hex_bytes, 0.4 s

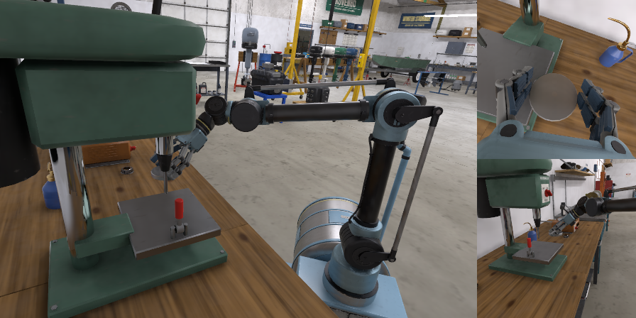R -210 388 822, -62 64 -46, -60 0 80, 89. Camera 577, 3 39 92, 100 -7 0

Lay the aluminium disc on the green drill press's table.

6AA3F56C572080F8C5600
